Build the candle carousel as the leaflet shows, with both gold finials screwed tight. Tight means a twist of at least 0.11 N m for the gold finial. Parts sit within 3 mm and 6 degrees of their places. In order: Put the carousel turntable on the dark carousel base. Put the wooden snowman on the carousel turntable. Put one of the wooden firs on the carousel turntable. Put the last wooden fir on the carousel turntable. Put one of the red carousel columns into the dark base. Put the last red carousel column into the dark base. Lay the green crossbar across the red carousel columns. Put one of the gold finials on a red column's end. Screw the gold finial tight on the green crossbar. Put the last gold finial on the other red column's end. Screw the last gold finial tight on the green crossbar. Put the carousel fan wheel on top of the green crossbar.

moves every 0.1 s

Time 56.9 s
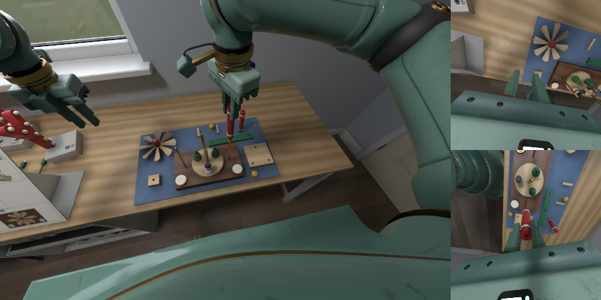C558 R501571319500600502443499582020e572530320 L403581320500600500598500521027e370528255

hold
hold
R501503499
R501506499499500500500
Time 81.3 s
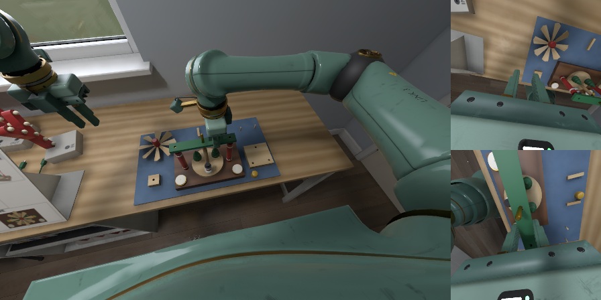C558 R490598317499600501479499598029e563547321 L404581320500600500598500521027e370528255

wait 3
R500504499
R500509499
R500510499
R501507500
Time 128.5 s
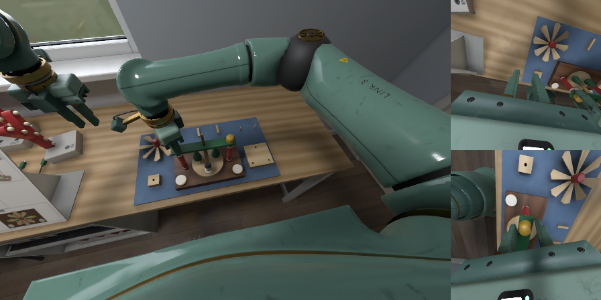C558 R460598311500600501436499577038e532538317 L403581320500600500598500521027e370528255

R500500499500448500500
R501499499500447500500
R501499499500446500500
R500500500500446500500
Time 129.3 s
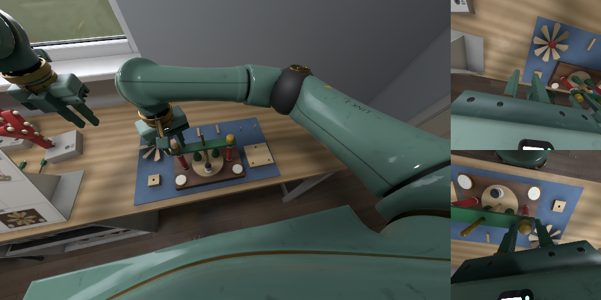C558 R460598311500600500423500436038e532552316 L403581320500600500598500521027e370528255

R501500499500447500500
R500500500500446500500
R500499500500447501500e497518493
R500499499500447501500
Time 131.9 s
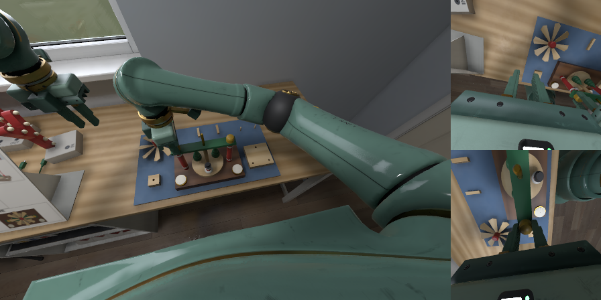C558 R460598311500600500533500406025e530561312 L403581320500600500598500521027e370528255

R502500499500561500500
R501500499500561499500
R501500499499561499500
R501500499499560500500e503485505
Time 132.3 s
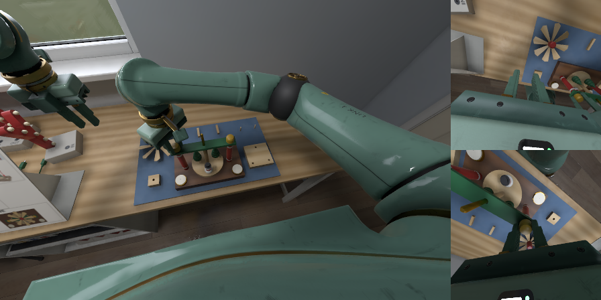C558 R460598311499600500439499421025e532554315 L403581320500600500598500521027e370528255

R501500498499561500500
R501500498499560500500
R500500498499560500500
R500500498499560500500
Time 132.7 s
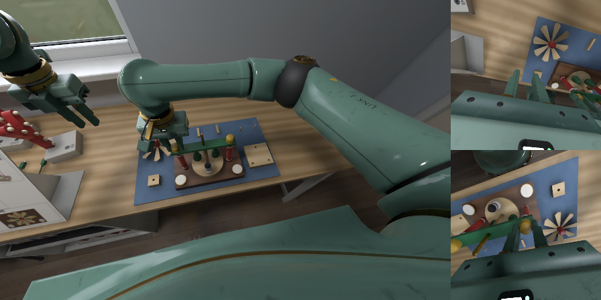C558 R460598311498600501400498497025e533546317 L403581320500600500598500521027e370528255

R500500498499561500500
R499500498499560500500
R499500499500560500500
R499500499500560500500e498484500
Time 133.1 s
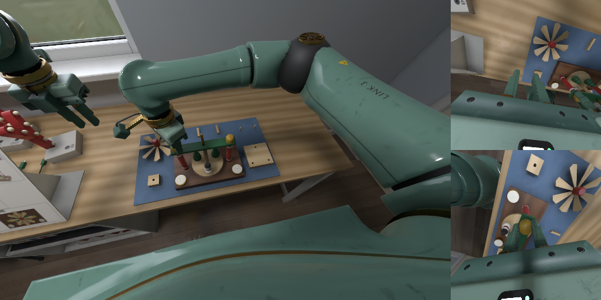C558 R460598311499600501434498575025e532538318 L403581320500600500598500521027e370528255

R499500499500560501500
R498500499500560501500
R498500499500560500500
R498500500500560500500
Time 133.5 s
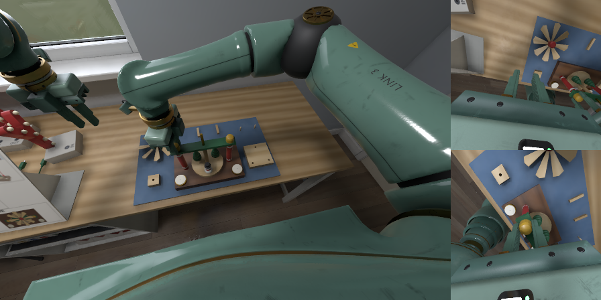C558 R460598311499600502506498600025e531530317 L403580320500600500598500521027e370528255

R498500500500560501500
R498500500500560501500
R498500500500560500500
R498500500500560500500
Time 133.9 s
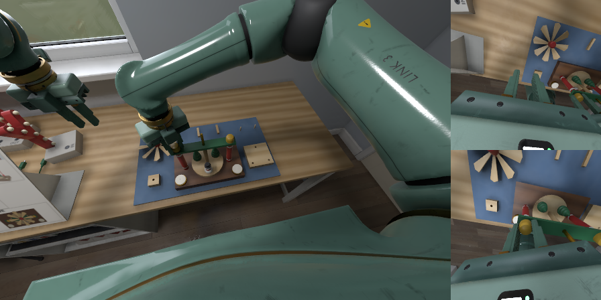C558 R460598310500600502587499550025e528521315 L403580320500600500598500521027e370528255

R498500501500560501500
R498500501500559501500
R498500501500558500500
R498500501500546500500
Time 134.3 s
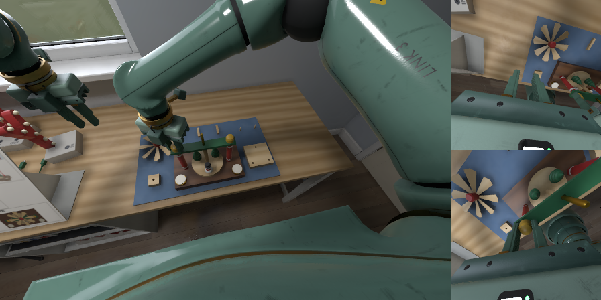C558 R460599310501600501594499466025e525513311 L403580320500600500598500521027e370528255

R499500501500532501500
R499500501500516501500
R499500501500505500500
hold
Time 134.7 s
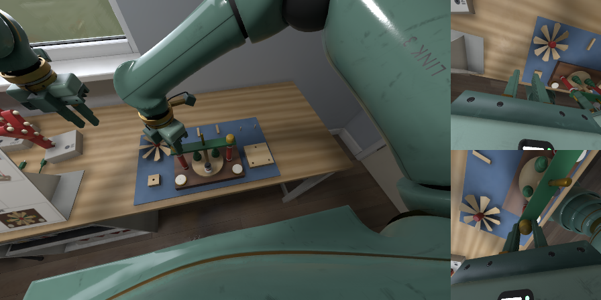C558 R460599310501600500580500440025e524511310 L403580320500600500598500521027e370528255

hold
R499500501501500500513
hold
R499500500500499500500
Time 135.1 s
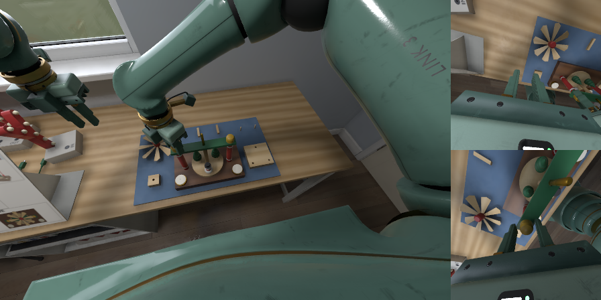C558 R460599311501600501580500440038e524510309 L403581320500600500598500521027e370528255

hold
R501499499500498500500
R501499499500490500500
R500500499500479500500
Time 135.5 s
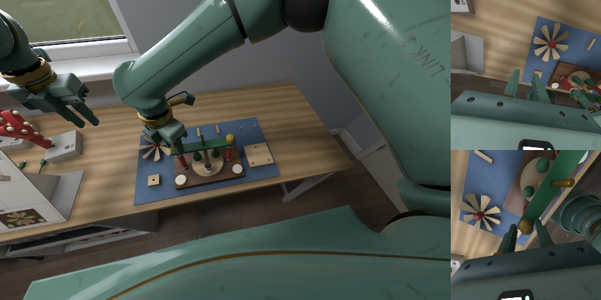C558 R460599311501600501582500442038e524511310 L403580320500600500598500521027e370528255

R500500499500463500500
R501500500500449500500
R501500500500443500500
R500500500500442500500
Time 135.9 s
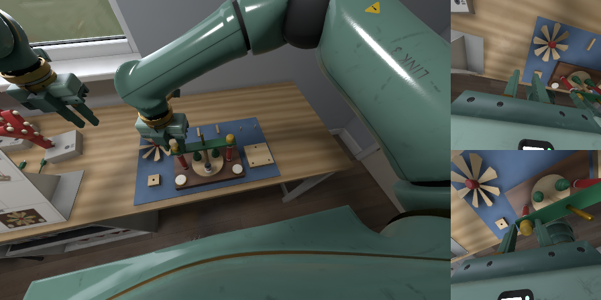C558 R460599311500600501600500508038e527518313 L403580320500600500598500521027e370528255

R500499500500442500500
R500499499500442500500
R501500499500442500500
R501500499500442500500
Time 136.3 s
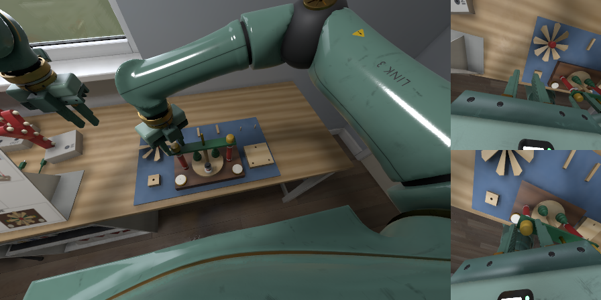C558 R460598311500600501559499581038e530527316 L403580320500600500598500521027e370528255

R500500499500442500500
R500500500500441500500
R500500500500441500500
R501499500500442500500
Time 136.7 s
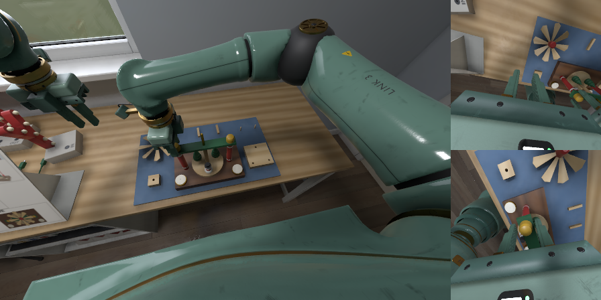C558 R460598311500600500478500598038e532535317 L403580320500600500598500521027e370528255

R501499499500442500500
R500500499500442500500
R500500499500442501500
R500500499499442501500
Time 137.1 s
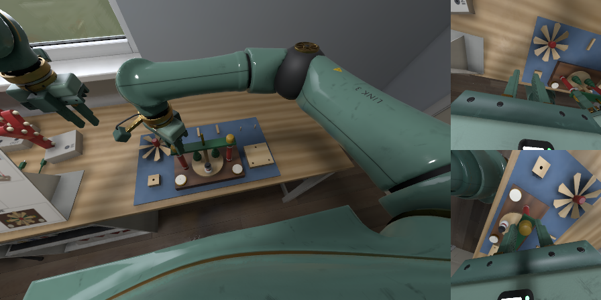C558 R460598311500600500418500557038e532543317 L403580320500600500598500521027e370528255

R501500499500442500500
R500500499500442500500
R500499499500442500500
R500499500500441501500
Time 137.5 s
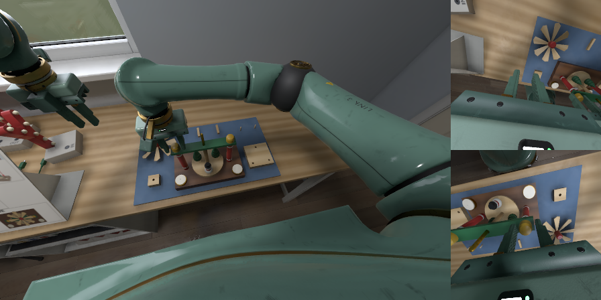C558 R460598311501600500406501465038e532550316 L403581320500600500598500521027e370528255

R501500500500441501500
R501500499500445500500
R500499499500456500500
R500499500500470500500
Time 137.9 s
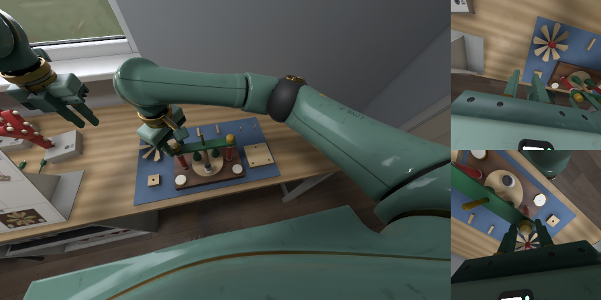C558 R460598311501600500458500409038e531556314 L403581320500600500598500521027e370528255

R500500500500484500500
hold
hold
hold
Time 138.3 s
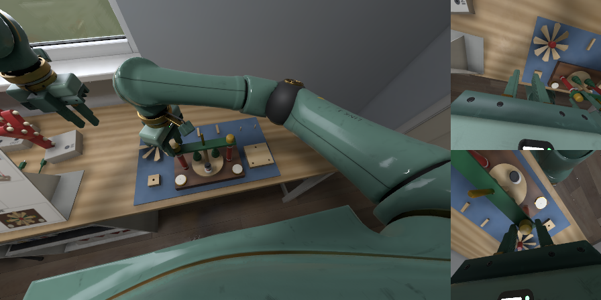C558 R460598311501600500471500404038e531557314 L403581320500600500598500521027e370528255

hold
R501499499500500500462
hold
hold
hold
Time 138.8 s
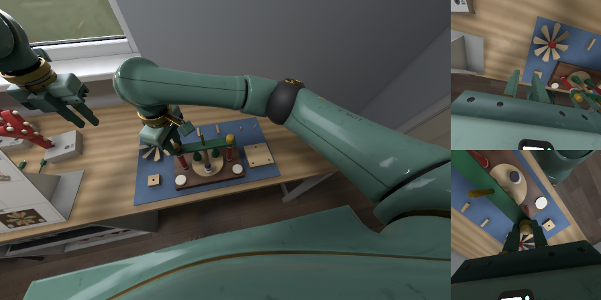C558 R460598311501600500471501404025e531557314 L403581320500600500598500521027e370528255

R500499499500506500500
R500499499500516500500e501499500
R501499499500530500500
R501499499500546500500
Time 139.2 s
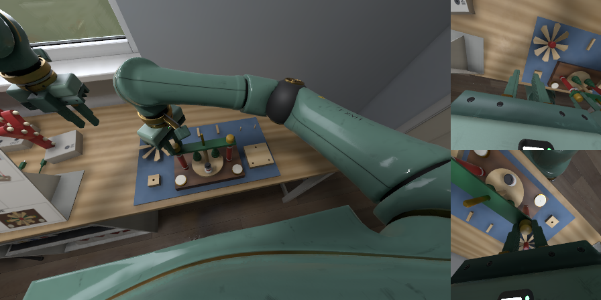C558 R460598311501600500450500413025e531556314 L403581320500600500598500521027e370528255

R501499498500557500500
R501499498500560500500
R500499499500560500500e503484504
R500499499500560500500
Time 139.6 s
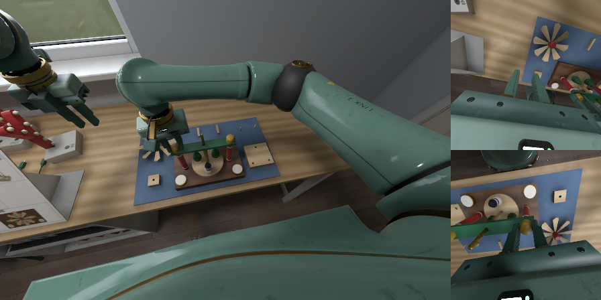C558 R460598311500600500402499481025e532549316 L403581320500600500598500521027e370528255

R500499499500560500500
R500499499500560501500
R500499499500560501500
R499499499500560500500
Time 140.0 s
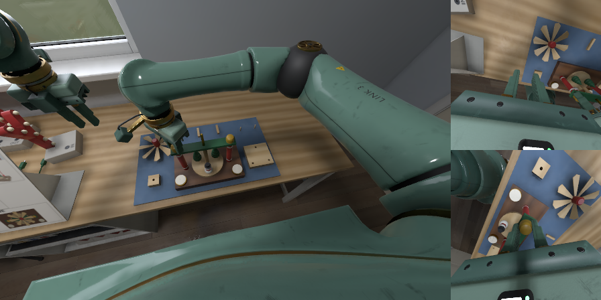C558 R460598311498600500423498564025e533541317 L403581320500600500598500521027e370528255

R499499499500560500500
R499499500500560501500
R499499500500559501500
R499499500500559500500
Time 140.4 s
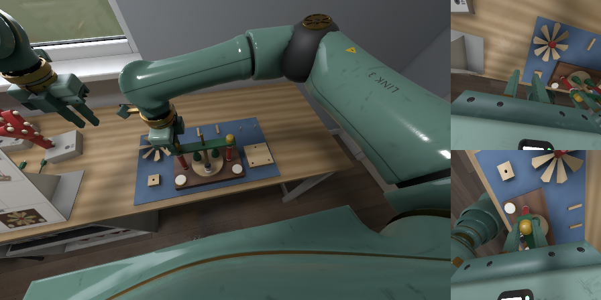C558 R460598311498600502501498600025e532532317 L403581320500600500598500521027e370528255

R499499500500560500500
R499499500500561501500
R499499500500561501500
R499499501500560500500
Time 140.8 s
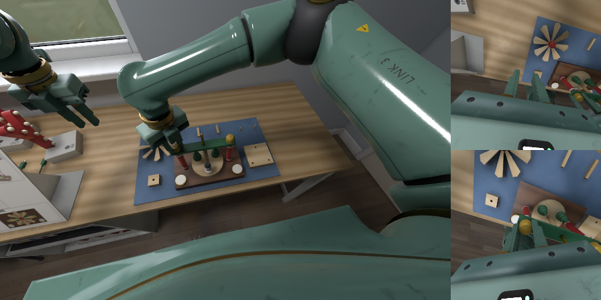C558 R460599311499600502578499562025e530523315 L403581320500600500598500521027e370528255

R499499501500559500500
R499499501500560501500
R499499501500561501500
R499499501500560501500
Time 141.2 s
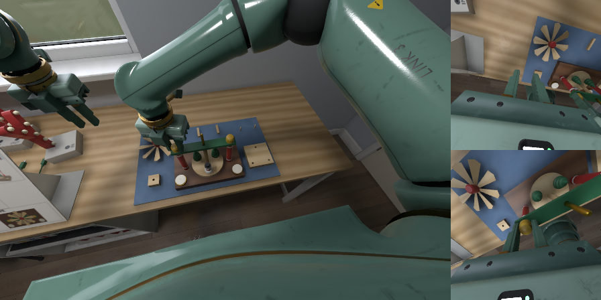C558 R460599311500600502598500479025e526515312 L403581320500600500598500521027e370528255

R499498501500552500500
R499498501501538500500
R499498501501523500500
R499498501501510500500
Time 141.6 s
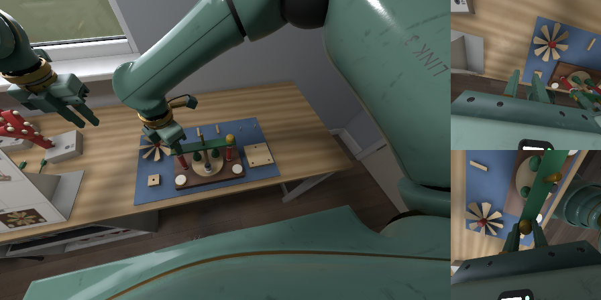C558 R460599310501600501570500429025e523509308 L403581320500600500598500521027e370528255

hold
hold
R499498501500499501513
hold
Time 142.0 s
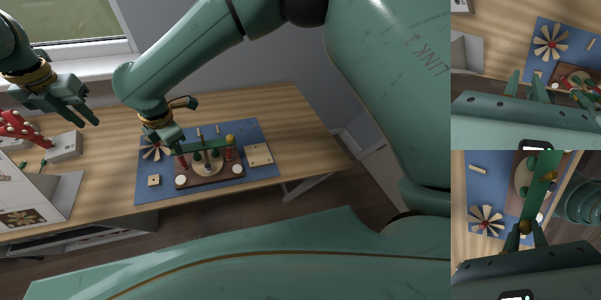C558 R460599311501600501568500427030e523509308 L403581320500600500598500521027e370528255

hold
hold
R500500499500498500500
R500500499500490500500
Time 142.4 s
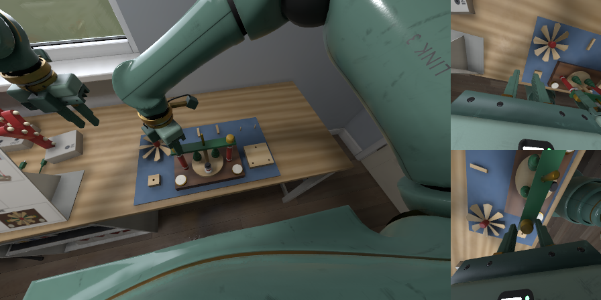C558 R460598311501600501569501428038e523509308 L403581320500600500598500521027e370528255

R500500499500479500500
R501499500500463500500
R501499500500450500500
R501500499501445500500
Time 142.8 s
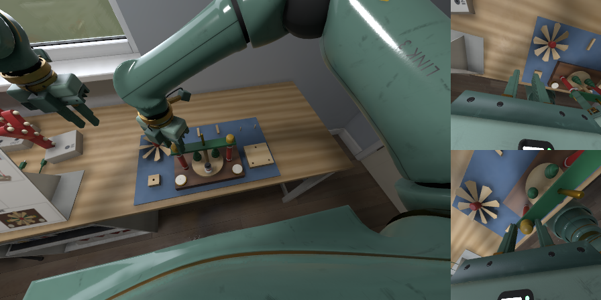C558 R460598311500600501595500470038e526514312 L403581320500600500598500521027e370528255

R500500499501444500500
R500500499500443500500
R500500500500443500500
R501500500500443500500
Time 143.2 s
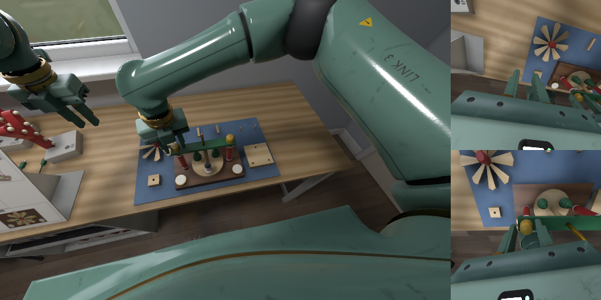C558 R460598311499600501587500550038e530523315 L403581320500600500598500521027e370528255

R501500499500443500500
R500500499500443500500
R500500499500443500500
R501500499500444500500
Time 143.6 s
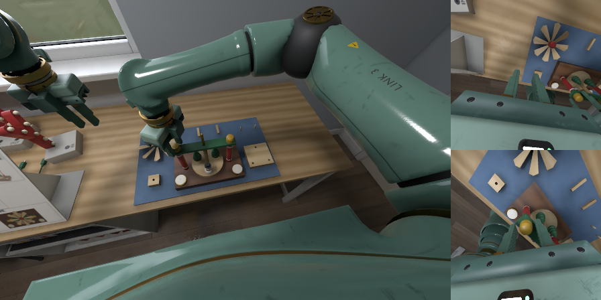C558 R460598311499600500530500595038e532532317 L403581320500600500598500521027e370528255

R501499499500443500500
R500499499500443500500
R500500499500444500500
R501500499500443500500
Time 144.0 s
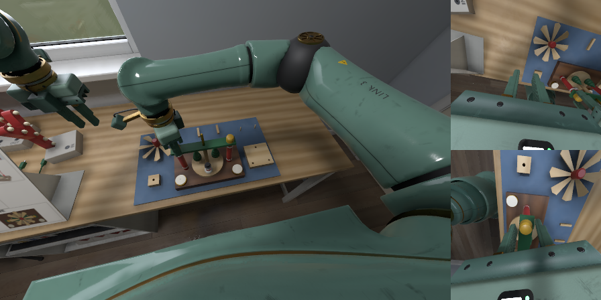C558 R460598311500600499440501580038e532540317 L403581320500600500598500521027e370528255

R501500499500443500500
R501500499500443501500
R500500499500443501500
R500499500500443500500
